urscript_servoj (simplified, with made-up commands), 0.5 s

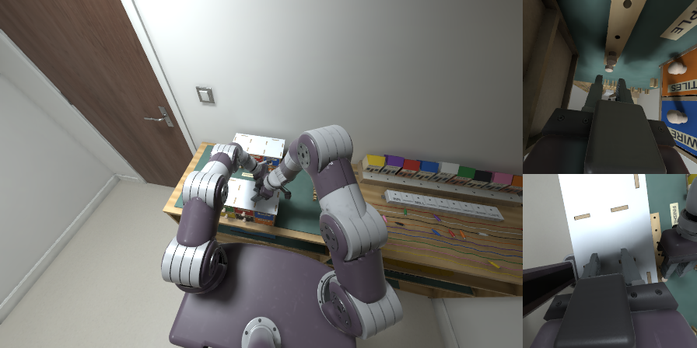R joints -30 46 4 109 -99 -26 44, 392 120 176, -1 51 -86, 100 0 -1, 40. L joints 3 67 29 50 -121 -56 -137, 543 58 78, 1 -71 -70, 100 0 1, 27. Torso joints 832. Base. Camera 11 16 869, 58 12 -81, 20 -98 0
right: servoj([-0.5300, 0.8107, 0.0646, 1.9076, -1.7250, -0.4623, 0.7688])
right: rq_move(147)
left: servoj([0.0565, 1.1623, 0.5090, 0.8658, -2.1094, -0.9767, -2.3971])
left: rq_move(182)
set_torso([0.832])
set_base([0.000, 0.000, 0.0000])

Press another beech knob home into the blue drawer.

right: servoj([-0.5370, 0.8292, 0.0781, 1.8935, -1.6960, -0.4434, 0.7352])
right: rq_move(146)
left: servoj([0.0650, 1.2630, 0.4846, 0.7993, -2.1089, -0.9753, -2.4056])
set_torso([0.831])
